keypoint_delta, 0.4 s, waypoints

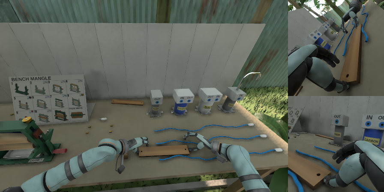R 240 556 336, -76 65 6, -24 -37 89, 41, tips 10 13 104, 18 66 105, 3 66 105. L -4 554 310, 35 91 23, -76 42 -50, 44, tips 10 -9 104, 18 -66 105, 3 -66 105. Base. Camera 578, 0 58 81, 100 -1 0

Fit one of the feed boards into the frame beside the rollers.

R496488499501502498499498506t506500500i500500500m500500500 L501488500513494507491506493t506492500i500500500m500500500 B500499500
